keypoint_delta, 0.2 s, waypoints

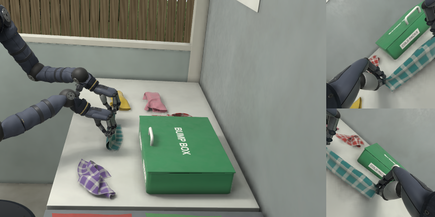R -165 753 1472, 32 95 1, 94 -31 14, 0, tips 14 37 125, 20 52 126, 4 51 125, -13 47 121, -27 49 109. L -170 753 1694, 31 95 1, -95 31 9, 0, tips 17 -40 125, 24 -53 126, 5 -50 125, -13 -47 122, -28 -49 109. Base. Camera 832, 3 39 92, 100 -8 0

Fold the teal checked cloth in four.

R474518499515496499522490500t504524490i500485494m500494497r500500500l500500500 L474517501519495501518492501t501476490i496515494m499504498r500499500l500500500 B500500500
